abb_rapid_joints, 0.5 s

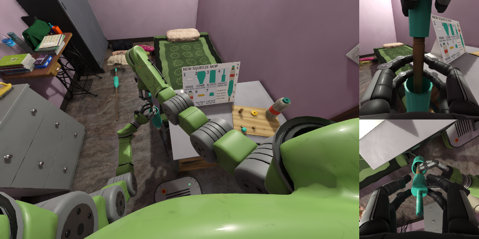R joints -24 55 13 39 130 135 4, 642 49 1023, 0 0 -100, -86 51 0, 31, tips 18 -23 146, 18 23 147, -18 23 146, -18 -23 146. L joints 5 9 1 68 -98 59 150, 638 52 916, 70 -71 -4, -71 -70 0, 15, tips 18 14 145, 18 -17 146, -18 -17 146, -18 14 146. Torso joints 768. Base. Camera 101 -15 1598, 50 -12 -86, -23 -97 0
T_ROB_R: MoveAbsJ [-23.8,54.9,12.7,38.7,129.7,134.5,4.3], vmax, fine, tool0;
T_ROB_R: g_MoveTo 30.6;
T_ROB_R: Set_thumb [18.3,-23.3,146.5];
T_ROB_R: Set_index [18.4,23.3,146.7];
T_ROB_R: Set_middle [-18.4,23.0,146.5];
T_ROB_R: Set_ring [-18.4,-23.3,146.5];
T_ROB_L: MoveAbsJ [4.8,8.9,0.8,68.1,-98.4,59.1,150.1], vmax, fine, tool0;
T_ROB_L: g_MoveTo 15.3;
T_ROB_L: Set_thumb [18.1,14.0,145.1];
T_ROB_L: Set_index [18.4,-17.4,145.6];
T_ROB_L: Set_middle [-18.4,-17.4,145.5];
T_ROB_L: Set_ring [-18.4,14.1,145.6];
Set_torso [767.5];
Set_base [0.0,0.0,0.0];

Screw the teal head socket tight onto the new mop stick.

T_ROB_R: MoveAbsJ [-23.8,53.6,17.3,34.1,131.2,132.3,-61.6], vmax, fine, tool0;
T_ROB_R: g_MoveTo 30.8;
T_ROB_R: Set_thumb [17.7,-23.2,146.6];
T_ROB_R: Set_index [18.4,24.0,146.6];
T_ROB_R: Set_middle [-18.4,23.5,146.4];
T_ROB_R: Set_ring [-18.4,-23.9,146.4];
T_ROB_L: MoveAbsJ [4.9,8.6,1.4,67.7,-98.3,59.1,149.9], vmax, fine, tool0;
T_ROB_L: g_MoveTo 0.7;
T_ROB_L: Set_thumb [17.8,-18.1,126.1];
T_ROB_L: Set_index [18.4,30.1,110.4];
T_ROB_L: Set_middle [-18.4,30.5,109.6];
T_ROB_L: Set_ring [-18.4,-31.9,110.7];
Set_base [0.0,0.1,0.0];
